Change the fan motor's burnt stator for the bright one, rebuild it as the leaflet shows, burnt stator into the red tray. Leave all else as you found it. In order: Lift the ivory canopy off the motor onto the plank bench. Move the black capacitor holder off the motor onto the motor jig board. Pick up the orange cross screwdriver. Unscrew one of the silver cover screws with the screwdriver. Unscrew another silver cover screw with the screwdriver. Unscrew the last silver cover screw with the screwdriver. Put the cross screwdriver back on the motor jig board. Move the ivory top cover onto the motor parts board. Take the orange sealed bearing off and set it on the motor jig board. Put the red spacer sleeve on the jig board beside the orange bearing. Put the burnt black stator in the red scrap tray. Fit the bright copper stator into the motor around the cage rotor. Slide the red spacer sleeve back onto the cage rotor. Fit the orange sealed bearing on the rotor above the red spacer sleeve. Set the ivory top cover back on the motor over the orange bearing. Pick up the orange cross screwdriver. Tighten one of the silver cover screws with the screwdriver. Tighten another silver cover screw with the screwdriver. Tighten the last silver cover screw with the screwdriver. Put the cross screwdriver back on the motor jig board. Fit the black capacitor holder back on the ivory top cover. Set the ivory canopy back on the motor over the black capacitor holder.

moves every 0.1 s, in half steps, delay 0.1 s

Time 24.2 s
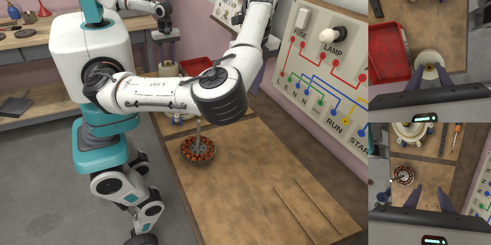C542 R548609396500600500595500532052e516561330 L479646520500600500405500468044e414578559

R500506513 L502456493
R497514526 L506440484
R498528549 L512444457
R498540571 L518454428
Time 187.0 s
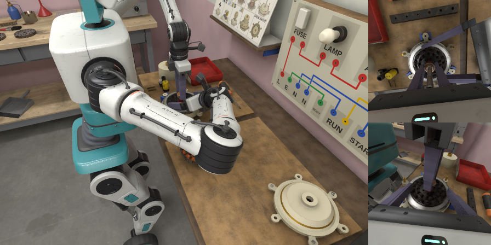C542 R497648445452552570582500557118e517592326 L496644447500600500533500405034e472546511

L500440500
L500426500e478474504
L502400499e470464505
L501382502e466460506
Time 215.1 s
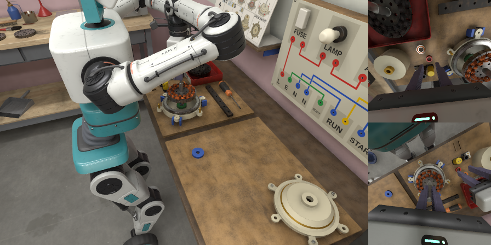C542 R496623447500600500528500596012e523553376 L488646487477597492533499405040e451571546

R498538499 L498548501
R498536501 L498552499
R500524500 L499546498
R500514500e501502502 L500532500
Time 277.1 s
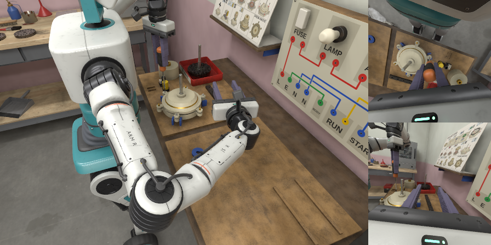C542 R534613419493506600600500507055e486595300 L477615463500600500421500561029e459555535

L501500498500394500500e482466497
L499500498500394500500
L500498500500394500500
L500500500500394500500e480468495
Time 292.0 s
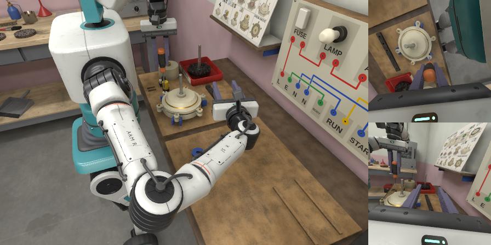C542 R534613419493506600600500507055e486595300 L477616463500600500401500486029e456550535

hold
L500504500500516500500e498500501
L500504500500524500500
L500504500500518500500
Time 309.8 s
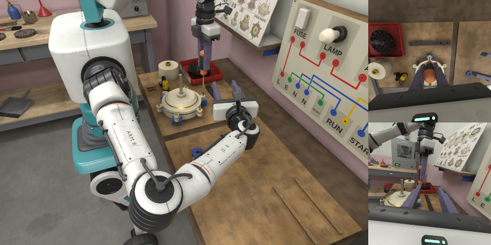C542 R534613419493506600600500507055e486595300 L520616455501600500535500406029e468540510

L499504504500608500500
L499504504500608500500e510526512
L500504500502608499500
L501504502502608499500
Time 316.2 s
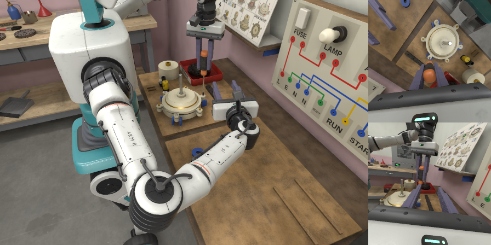C542 R534612419493506600600499507055e486595300 L520616454500600500412500547029e475555514

L499504502499608498500
L502504501500608500500
L502504501500610500500e506516500
L502504501500602500500
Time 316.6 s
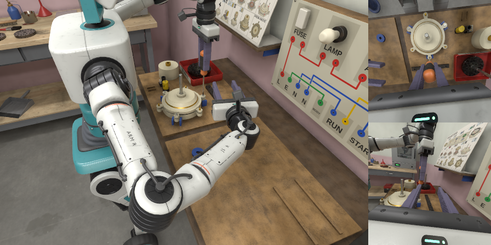C542 R534613419493506600600500507055e486595300 L520616455500600500473500596029e476559515

L499504502499564498500
hold
hold
hold
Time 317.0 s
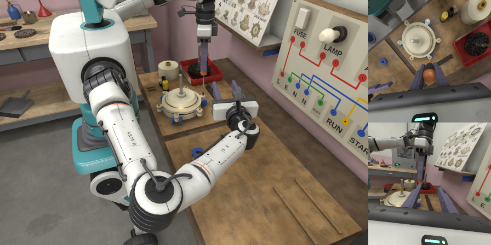C542 R534613419493506600600499507055e486595300 L520616455501600499511501599029e476561516

L504498499501502502500
L503492497502496501500
L501492498502456499500
L498496501499416498500e494480500
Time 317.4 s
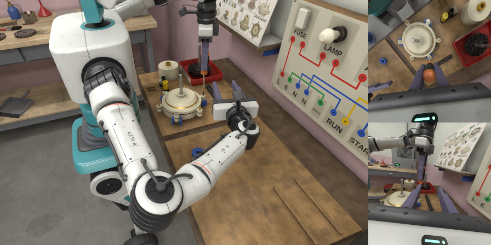C542 R534613419493506600600500507055e486595300 L520615454500600501505500600029e477561514

L501500504498398501500
L502498499500394500500
L500500500500394500500e495482497
L500498500500394500500
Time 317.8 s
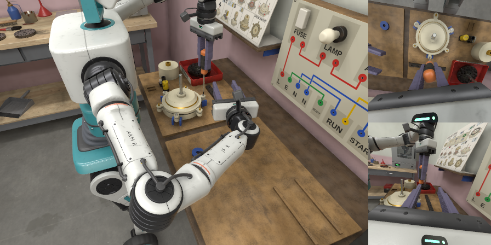C542 R534613419493506600600500507055e486595300 L520615454500600500434500575029e476557514

L501498502500394500500e493480498
L498500501500394500500
L500500500500394500500e491478497
L500500500500392500500
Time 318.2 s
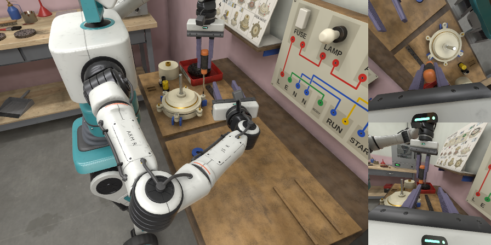C542 R534613419493506600600500507055e486595300 L520615455500600500400500505029e474553514

L500498500500392500500
L500498500500394500500e492478494
L500500500500394500500
L500500500500394500500e489474491
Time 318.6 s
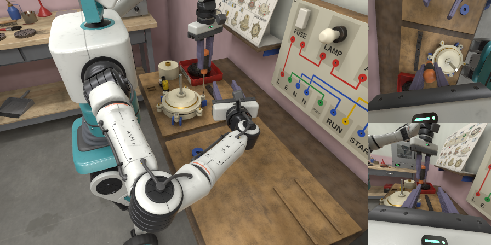C542 R534613419493506600600500507055e486595300 L520615455500600500421500439029e472549513

L499500502498394501500
L500498500500394500500e488474489
L500498500500394500500
L500500500500394500500e488474487
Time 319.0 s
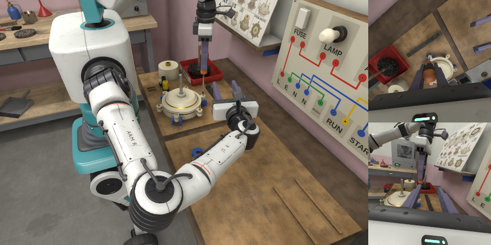C542 R534613419493506600600500507055e486595300 L520615455500600500500500400029e470543511

L500500500500394500500
L500500500500394500500e487472483
L499500498500394500500
L499498498500394500500
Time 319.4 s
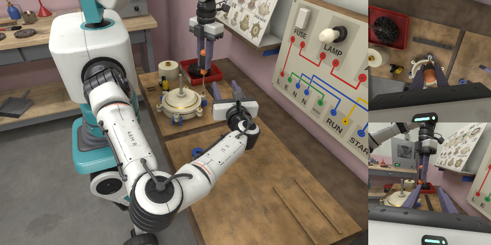C542 R534613419493506600600500507055e486595300 L520615455500600500572500431029e467537507

L500498500500394500500e486472479
L500500500500400500500
L498508501499438498500
L498512501499486498500
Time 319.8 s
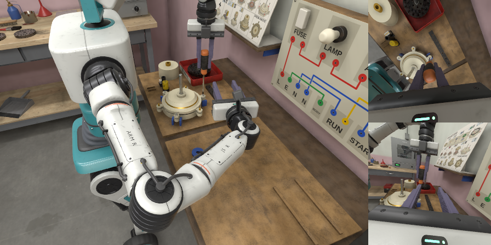C542 R534613419493506600600500507055e486595300 L520615455500600500600500498029e465532503

L499508502500542500500e507512508
L502506501501586502500e513524515
L502506501501604502500
L501506502500608500500
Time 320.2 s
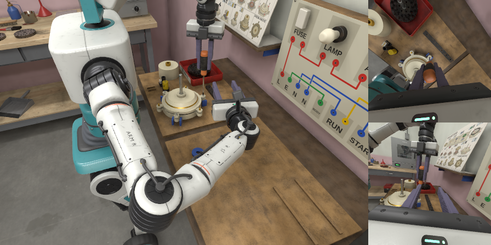C542 R534613419493506600600500507055e486595300 L520616455500600500592500461029e466534505

L501506502500610500500e513528521
L501506502500610500500
L501506502500608500500e513526515
L501506502500608500500
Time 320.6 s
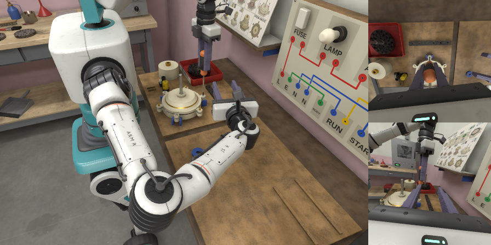C542 R534613419493506600600499507055e486595300 L520616455500600500535500406029e469540509

L501506502500610500500
L500506500502610499500e512528511
L500506500502608499500
L501506502500608500500e510524507
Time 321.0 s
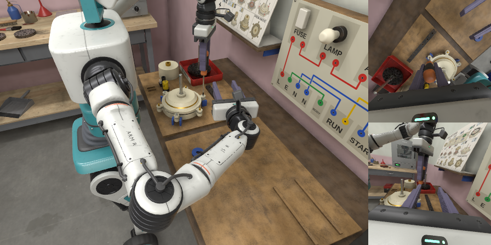C542 R534613419493506600600500507055e486595300 L520616455500600500457500410029e471546512

L501506502500610500500
L501506502500610500500
L500506500502608499500e509522503
L501506502500608500500
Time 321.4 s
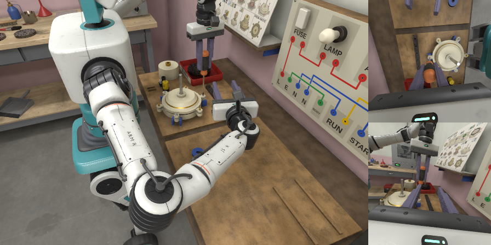C542 R534613419493506600600500507055e486595300 L520616455500600500405500469029e473551514

L501506502500610500500e508522506
L501506502500610500500
L500506500502608499500e507520502
L500506500502608499500
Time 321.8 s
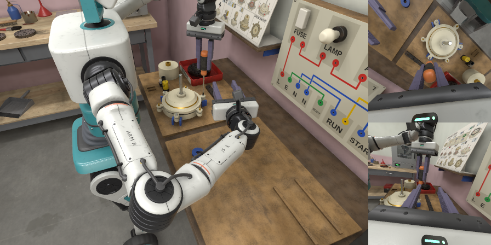C542 R534613419493506600600499507055e486595300 L520616455500600500412500547029e475555514

L501506502500610500500e507520502
L501506502500610500500
L501506502500608500500
L501504502500600500500e505516503
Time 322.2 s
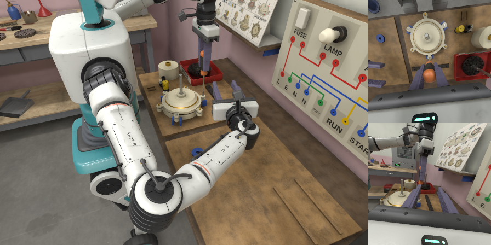C542 R534613419493506600600500507055e486595300 L520616454500600500464500593029e476559515

L501498502500564500500
L500492500500518500500
L500492500500460500500
L502496499500416500500e495484497
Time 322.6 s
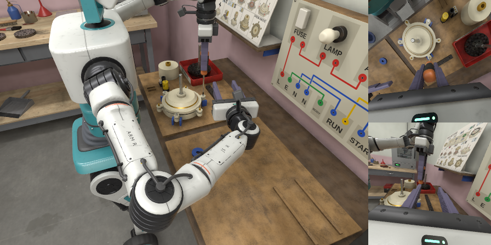C542 R534613419493506600600500507055e486595300 L520615455500600500505500600029e477560515

L502500501500398500500
L501498502500394500500
L500498500500394500500e493480498
L500500500500394500500
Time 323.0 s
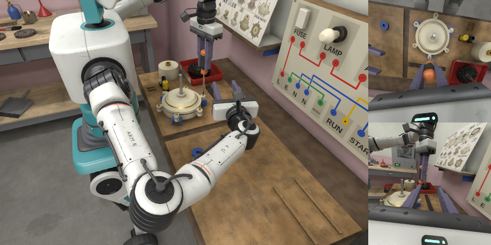C542 R534613419493506600600500507055e486595300 L520615455500600500434500575029e476558514

L502500499500394500500e493478496
L500500500500394500500
L500498500500394500500
L498498501500394500500e493478496
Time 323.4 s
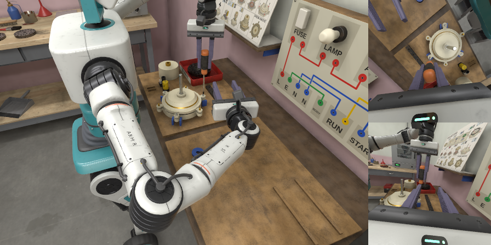C542 R534613419493506600600500507055e486595300 L520615455500600500401500515029e474553514

L500500500500392500500
L500500500500394500500e490476493
L500500500500394500500
L500498500500394500500
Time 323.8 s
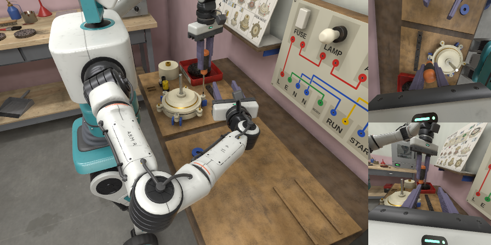C542 R534613419493506600600500507055e486595300 L520615455500600500427500431029e472548513

L500500500500394500500e490474493
L500500500500394500500
L500498500500394500500e488472487
L500500500500394500500
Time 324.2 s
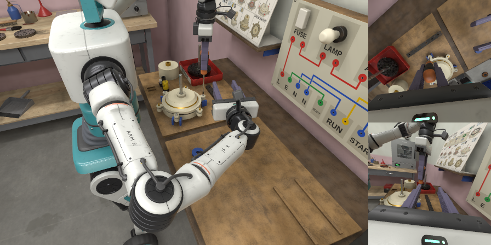C542 R534613419493506600600500507055e486595300 L520615455500600500489500401029e470543511

L500498500500394500500
L498500499499394498500e485472486
L500500500500394500500
L500498500500394500500e486472479
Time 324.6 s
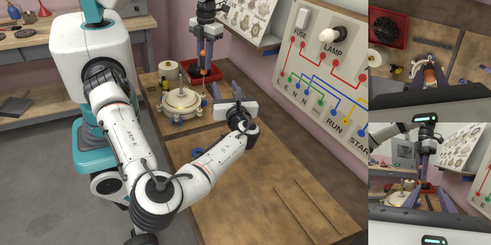C542 R534613419493506600600500507055e486595300 L520615455500600500572500430029e468537507

L500500500500392500500
L498500501500400500500e483472478
L498498501499438498500
hold
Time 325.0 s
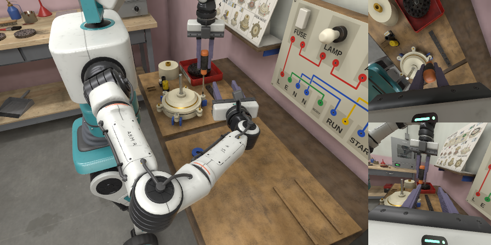C542 R534613419493506600600500507055e486595300 L520615455500600500600500498029e465532503

L500500500500498500500
hold
L499502498
L498506499
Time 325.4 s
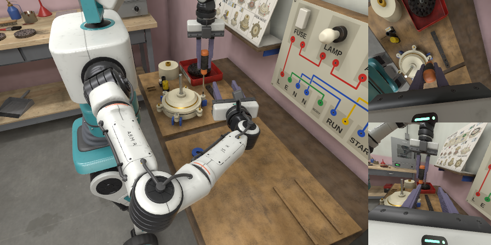C542 R534613419493506600600500507055e486595300 L520615455500600500600500502029e464531502

L498512501500506500500
L500510500500544500500
L500506500501586502500
L501506504499604502500e517530522
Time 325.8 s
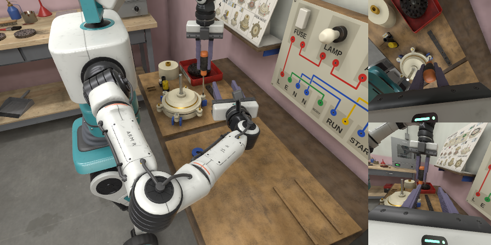C542 R534613419493506600600499507055e486595300 L520616455501600501598499479029e465532503

L501506504499606502500
L498506501500608500500
L501506502500608500500e515528516
L502506501501608502500
